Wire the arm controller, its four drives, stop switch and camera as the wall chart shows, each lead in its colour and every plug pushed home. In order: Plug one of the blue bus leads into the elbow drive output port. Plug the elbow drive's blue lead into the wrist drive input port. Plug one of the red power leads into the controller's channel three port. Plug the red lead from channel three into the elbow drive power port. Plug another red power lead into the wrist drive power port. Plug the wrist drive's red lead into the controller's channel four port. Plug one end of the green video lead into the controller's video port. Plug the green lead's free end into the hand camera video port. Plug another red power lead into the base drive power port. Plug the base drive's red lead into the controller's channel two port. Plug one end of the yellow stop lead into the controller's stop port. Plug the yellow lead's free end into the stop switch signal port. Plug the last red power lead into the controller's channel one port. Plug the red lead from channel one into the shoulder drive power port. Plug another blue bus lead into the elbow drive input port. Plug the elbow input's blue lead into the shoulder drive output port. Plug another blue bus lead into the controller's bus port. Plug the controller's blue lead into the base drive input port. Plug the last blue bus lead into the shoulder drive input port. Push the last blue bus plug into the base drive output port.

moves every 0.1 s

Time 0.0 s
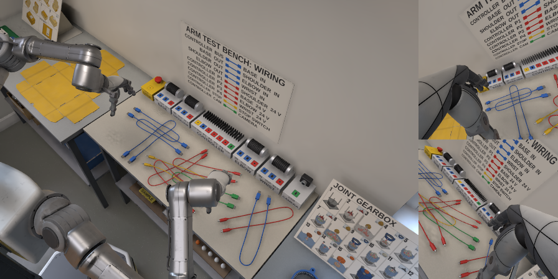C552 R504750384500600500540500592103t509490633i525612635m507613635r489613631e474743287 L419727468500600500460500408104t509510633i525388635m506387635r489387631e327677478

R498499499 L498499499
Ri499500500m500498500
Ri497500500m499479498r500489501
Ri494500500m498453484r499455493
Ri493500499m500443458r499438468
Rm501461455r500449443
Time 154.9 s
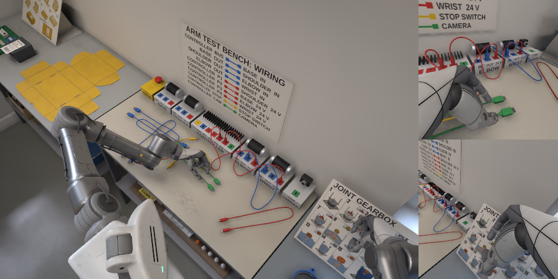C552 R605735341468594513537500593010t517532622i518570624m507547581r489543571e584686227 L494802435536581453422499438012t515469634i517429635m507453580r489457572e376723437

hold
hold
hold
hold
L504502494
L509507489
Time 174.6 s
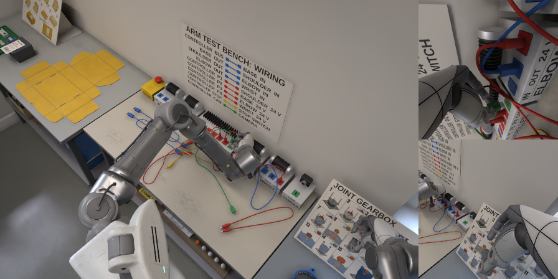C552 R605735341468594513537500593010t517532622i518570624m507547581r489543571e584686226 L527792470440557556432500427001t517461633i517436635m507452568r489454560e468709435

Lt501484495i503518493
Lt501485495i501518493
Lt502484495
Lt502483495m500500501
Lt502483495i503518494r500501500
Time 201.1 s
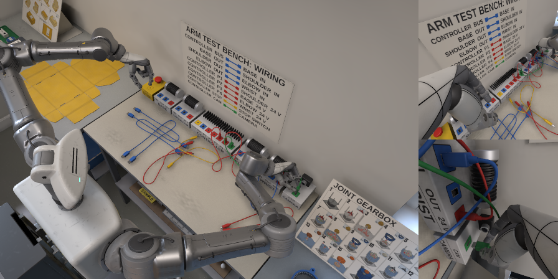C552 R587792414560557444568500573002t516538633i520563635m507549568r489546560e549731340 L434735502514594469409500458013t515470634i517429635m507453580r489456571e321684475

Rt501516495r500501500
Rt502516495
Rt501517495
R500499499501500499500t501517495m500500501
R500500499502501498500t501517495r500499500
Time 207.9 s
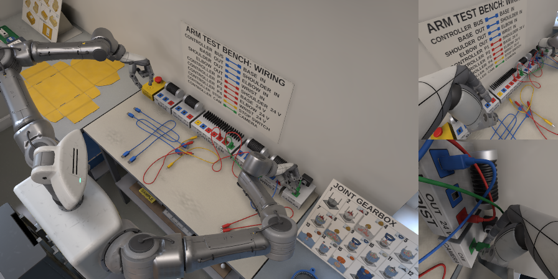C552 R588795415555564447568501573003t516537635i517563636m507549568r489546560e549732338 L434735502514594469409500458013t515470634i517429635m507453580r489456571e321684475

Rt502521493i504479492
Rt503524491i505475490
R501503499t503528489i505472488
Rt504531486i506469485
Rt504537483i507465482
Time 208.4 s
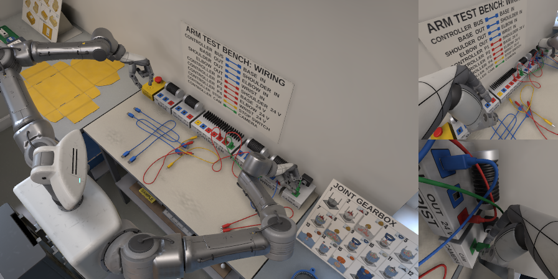C552 R588795415555564447568501573002t516537635i517562636m507549568r489546560e549732339 L434735502515594469409500458013t515470634i517429635m507453580r489456571e321684475

R501503498t505538482i507463480
R501504497t505538482
Rt505538482
R501505497t505538482
R501507497t505538482
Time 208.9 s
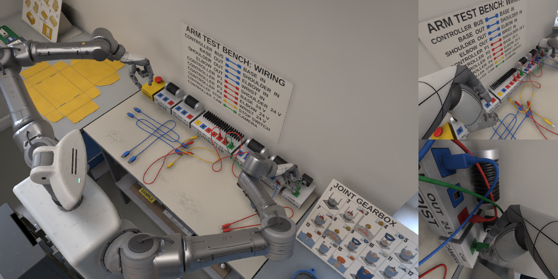C552 R588795414556564447568501573002t516537635i517562636m507549568r489546560e549733338 L434735502515594469409500458013t515470634i517429635m507453580r489456571e321684475

R501508497t505538482
R501509497500500501500t505538482
R502510497t505538482
R502510496t505538482
Rt505538482
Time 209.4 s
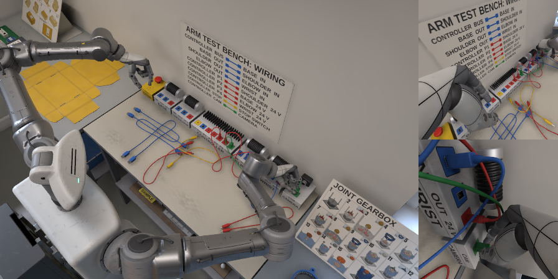C552 R588797414555564447568501573002t516537635i517562636m507549568r489546560e549734339 L434735502515594469409500458013t515470634i517429635m507453580r489456571e322684475

Rt505538482
R502507497t505538482
Rt505538482
Rt505538482
Rt505538482
Rt505538482 Lt499504501i499494501
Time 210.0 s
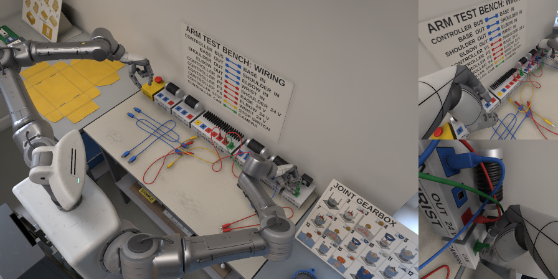C552 R588797414555564447568501573002t516537635i517562636m507549568r489546560e549734339 L434735502515594469409500458013t515470634i517429635m507453580r489456571e322684475

Rt505538482 Lt497516503i499481503
Rt505538482 Lt495530501i499469501
Rt505538482 Lt495533498i501468497
Rt505538482 Lt497523496i501480496
Rt505538482
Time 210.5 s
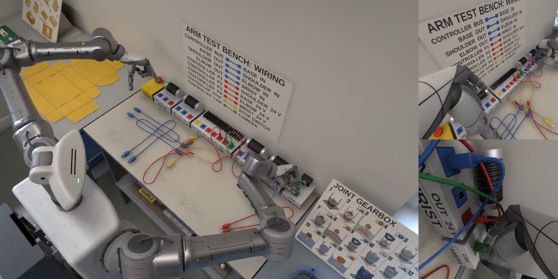C552 R588797414555564447568501573002t516537635i517562636m507549568r489546560e549734339 L434735502515594469409500458069t509507634i516391635m507453580r489456571e322684475

Rt505538482
Rt505538482 Lt500502500
Rt505538482
Rt505538482r500500501 Lt501495501i500501500
R501503497t503528488i505473487m500500502r500499503 Lt502491501i500505501
R501500498500500500500t500509496i501493496m499499505r500499506 Lt502489500i500507500
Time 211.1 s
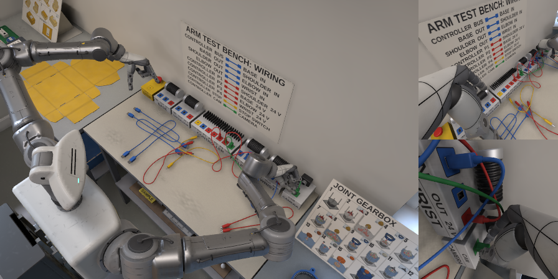C552 R588797414555565447568501573002t516537635i517562636m507549568r489546561e549734339 L434735502515594469409500458064t510505634i516395636m507453580r489456571e322684475

R501499498t499495499i499506499m499497509r500496508 Lt502490500i500506499
R499498498t499494500i499509500m500499510r500497508 Lt502490498i500505498
R499496498t499494500i499509500m500500508r500499505 Lt502490495i500506499
R498494498t499497500m500501505 Lt503490492i500508496
R495490501i500501500m499501504r500501501 Lt503490490i500510493
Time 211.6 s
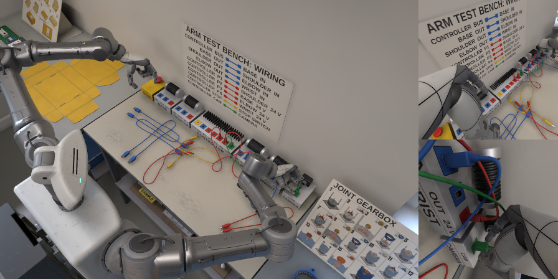C552 R588796414555564447568501573013t515530634i516572635m507547581r489543571e549733338 L434735502514594469409500458041t513487629i516407634m507453580r489456571e321684475

R492486505t500501500e499493508 Lt502490494i500509491
R487479505m500501501e500487506 Lt502491497i500509492
R484471502501500500500i500499500 Li500509495
R483466494504498504500m500501500 Li501510499
R484463487508496509500m500501499 Lt500498500i501510500
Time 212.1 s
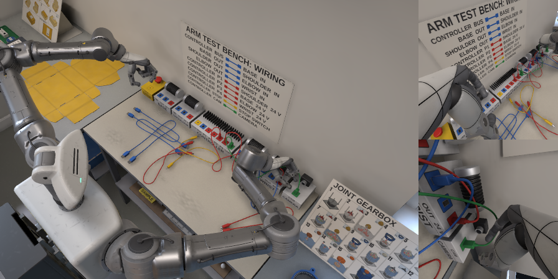C552 R581783415555567450567500574012t515531634i517571635m507547582r489543571e550726336 L434735503514594469409500458021t515475622i517423623m507453580r489456571e321684475

R486466482510496512500m500500498 Lt500497500i500505500
R487470483511496514500 Lt501496500i501504500
R489474484511495515500m500499499e501480461 Lt500496500i500502500
R490476485511495515500e499478461 Lt500499500i500501500
R490477486511495515500e497482463 Lt500495499i500505498m500500499r500500499
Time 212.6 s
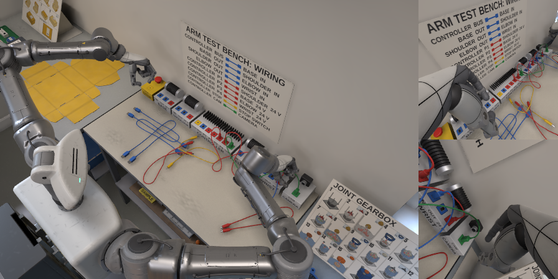C552 R574770409541585468560500580012t515531634i517571635m507547580r489543571e551714314 L434735502514594469409500458013t516471622i518430624m507453580r489456571e321684475

R490477486510495515500 Lt500499500i500501500m499500500r501500500
R490478486510495516500 Lt500498500i500502500
R491478486510494516500 Li500498501m500500501r500500501
R491479486510494516500
R491479486510495517500
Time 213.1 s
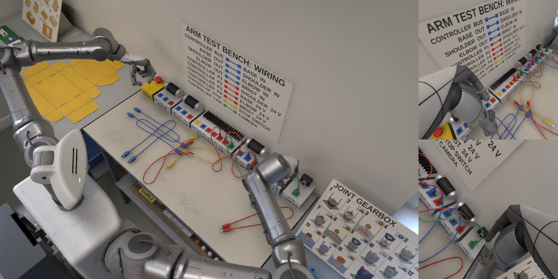C552 R568759402518598489551500586012t515531634i517571635m507547580r489543571e547706295 L434735502514594469409500458010t517468622i518431624m507453580r490456572e321684475

R491478486509495517500
R490478486509495517500
R489477486509495517500
R489476485508494517500
R488474484507494516500
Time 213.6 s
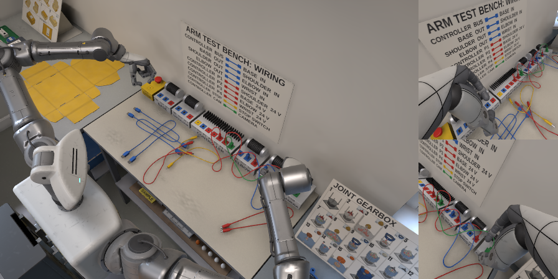C552 R561747396487599506543500590012t515531634i517571635m507547580r489543571e541699281 L434735502514594469409500458010t517468622i518430624m507453581r489456572e321684475

R487473484507495515500
R487475486504497511500
R489480489502499506500
R494488494
hold
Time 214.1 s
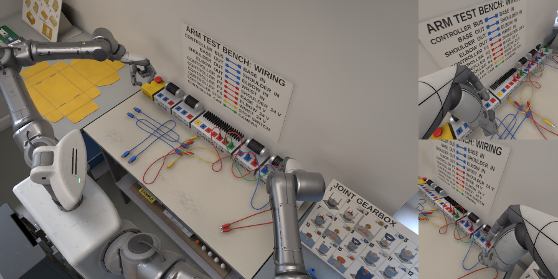C552 R554735389469594513537500593012t515531634i517571635m507547580r489543571e536694274 L434735502514594469409500458010t517468622i518430624m507453581r489456572e321684475

R499499499
hold
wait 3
R499499499
hold
hold
